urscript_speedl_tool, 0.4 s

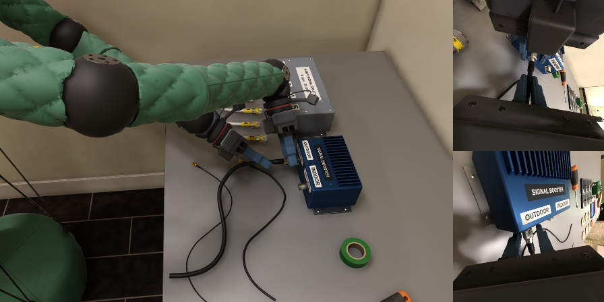R 160 743 633, 24 70 -68, 6 -71 -70, 31. L 97 747 627, 83 45 -34, 7 -67 -74, 9. Camera 1637, 0 75 67, 100 0 0

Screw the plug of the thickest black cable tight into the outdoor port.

speedl(in_tool([0.002, -0.005, -0.008, -0.32, 0.00, -0.05]), a=5) # right
rq_move(225) # right
speedl(in_tool([0.004, -0.005, -0.001, 0.00, 0.00, 0.00]), a=5) # left
rq_move(239) # left
